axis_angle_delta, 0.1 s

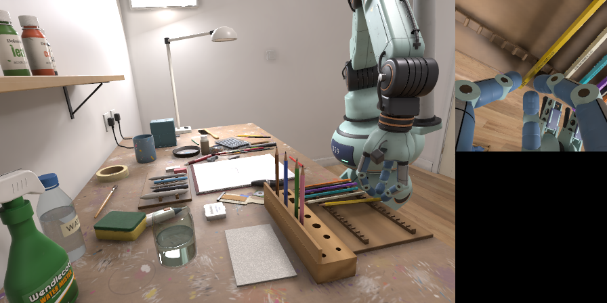R 248 449 41, 4 -10 -99, 9 -99 10, 13, tips 0 -20 147, 10 6 147, -10 6 146. Base. Camera 669 903 328, -16 -94 -30, -98 19 -7

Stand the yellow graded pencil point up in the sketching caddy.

position: 2.1 -0.2 1.3; rotation: -0.13 -0.16 -0.98 2.4; thumb: 0.0 0.0 0.0; index: 0.0 0.0 0.0; middle: 0.0 0.0 0.0
